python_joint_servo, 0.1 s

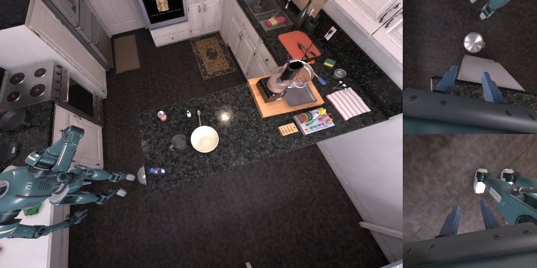R joints 2 26 -114 24 30 19 -113, 3 -334 478, -8 26 -96, -21 94 28, 40. L joints 123 53 -97 110 -64 101 -83, 389 226 1228, 0 0 -100, -63 78 0, 50. Torso joints 485. Base. Camera 1147 540 2173, -17 29 -94, 92 40 -4
right.servo_j([0.033, 0.462, -1.982, 0.426, 0.523, 0.339, -1.969])
right.gripper.move(0.040)
left.servo_j([2.149, 0.933, -1.694, 1.925, -1.125, 1.770, -1.450])
left.gripper.move(0.050)
torso.move(0.485)
base.move(0.000, 0.000, 0.000)

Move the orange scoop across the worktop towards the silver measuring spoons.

right.servo_j([0.034, 0.464, -1.981, 0.431, 0.524, 0.336, -1.971])
left.servo_j([2.149, 0.934, -1.694, 1.926, -1.125, 1.770, -1.450])
base.move(-0.002, 0.003, -0.003)
